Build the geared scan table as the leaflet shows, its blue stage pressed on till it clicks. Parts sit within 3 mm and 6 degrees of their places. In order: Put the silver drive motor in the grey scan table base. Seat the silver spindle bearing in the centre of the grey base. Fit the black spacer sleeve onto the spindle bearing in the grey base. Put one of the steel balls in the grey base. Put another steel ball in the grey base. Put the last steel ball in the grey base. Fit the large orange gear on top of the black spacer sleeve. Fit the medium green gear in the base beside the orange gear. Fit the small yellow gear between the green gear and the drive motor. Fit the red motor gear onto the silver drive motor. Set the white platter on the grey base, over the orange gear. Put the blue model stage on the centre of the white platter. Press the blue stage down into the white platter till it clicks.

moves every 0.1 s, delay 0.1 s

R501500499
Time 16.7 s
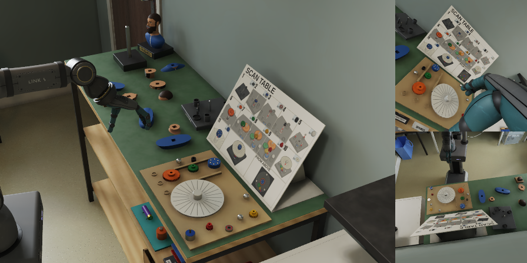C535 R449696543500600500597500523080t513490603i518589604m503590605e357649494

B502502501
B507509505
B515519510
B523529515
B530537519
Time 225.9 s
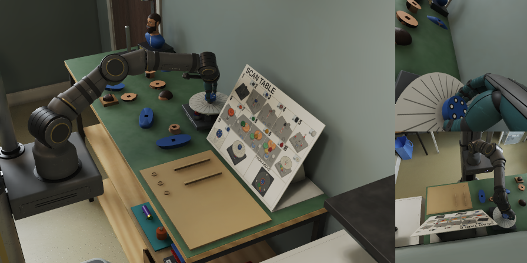C535 R508740663500600500527500596035t513515604i520563605m505563605e430687612

Rt500508499i500496499m500496499
Rt500499500i500499500m500499500
Ri500501500m500501500
Rt500499500i500501500m500501500
Rt500498500i500502500m500502500
Rt500497500i500503500m500502500
Rt500492500i500509500m500508500
Rt500488500i500513500m500513500
Rt500484500i500516500m500516500
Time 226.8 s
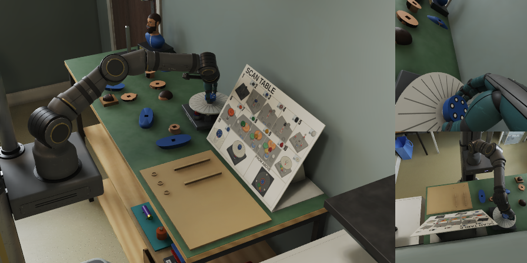C535 R508741662500600500527500596050t513508605i520571606m505570606e430687612

Rt500487500m500513500
Ri500507499
Ri500502500
R500495500m500501499
R500488500
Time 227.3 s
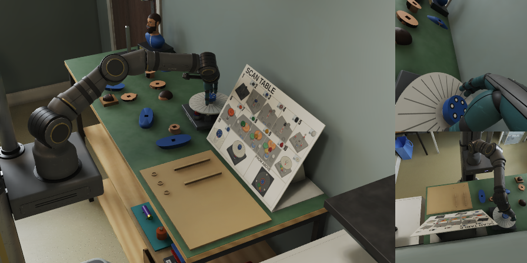C535 R508740663500600500527500596080t513493604i520586605m505585606e430687612

R498477498
R494466494
R484459487
R470458477e464455497
R458465469e453447494
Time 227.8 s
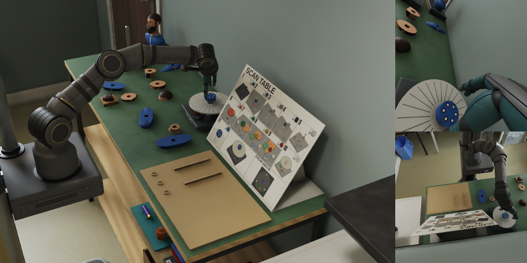C535 R504729660500600500527500596080t513493604i520585606m505586605e425679610

R452477465e449448489
R456491467
R465503474
R476508482
hold
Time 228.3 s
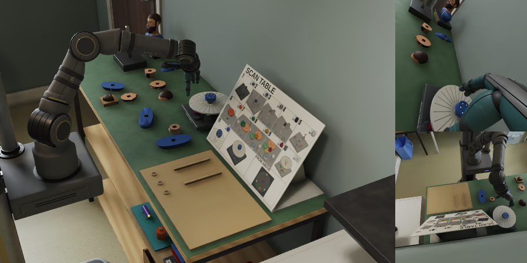C535 R489724649500600501527499596080t513493604i520585606m505586605e410664606

hold
hold
hold
hold
hold
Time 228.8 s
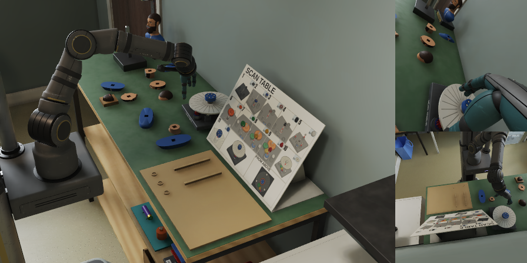C535 R487725648500600500527500596080t513493604i520585606m505586605e409663605

hold
hold
hold
hold
hold
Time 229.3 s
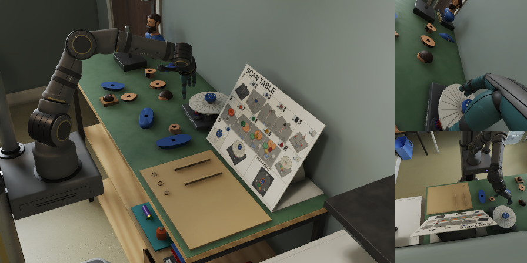C535 R487725648500600500527500596080t513493604i520585606m505586605e409663605

done
